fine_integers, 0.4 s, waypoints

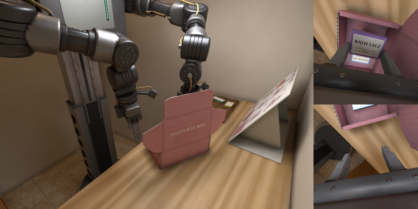R 465 -76 134, 3 8 -100, 94 -35 0, 70. L 559 119 115, 0 0 -100, 93 -36 0, 67. Base. Camera 887 -366 488, -65 62 -45, 70 71 -3
46473,-7593,13385,-25393,-17571,-1048,6952,55861,11878,11485,-25911,-17718,-51,6693,0,0,0

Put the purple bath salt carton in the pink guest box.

46491,-7593,13401,-25393,-17570,-1046,6952,55575,10603,11477,-25915,-17719,-40,5708,-7,0,5
